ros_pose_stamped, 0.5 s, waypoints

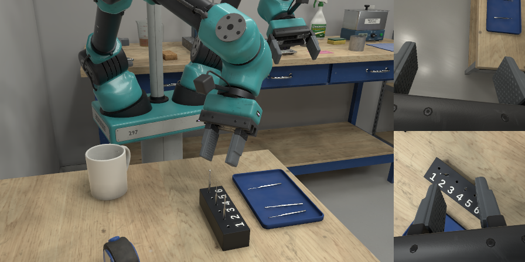R 774 -195 136, 34 -49 -81, -83 -55 -2, 38. L 543 169 244, 78 -18 -60, -28 -96 -7, 94. Camera 1257 -492 423, -82 42 -39, 46 89 0
right_pose: {position: {x: 0.7738, y: -0.1951, z: 0.1362}, orientation: {x: 0.836, y: -0.452, z: 0.277, w: 0.141}}
right_gripper: {position: 0.0384}
left_pose: {position: {x: 0.5435, y: 0.1687, z: 0.2435}, orientation: {x: 0.882, y: -0.143, z: 0.447, w: 0.032}}
left_gripper: {position: 0.0940}

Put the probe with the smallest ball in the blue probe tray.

right_pose: {position: {x: 0.7768, y: -0.1939, z: 0.1280}, orientation: {x: 0.836, y: -0.453, z: 0.274, w: 0.146}}
right_gripper: {position: 0.0174}
left_pose: {position: {x: 0.5436, y: 0.1687, z: 0.2435}, orientation: {x: 0.882, y: -0.144, z: 0.447, w: 0.032}}
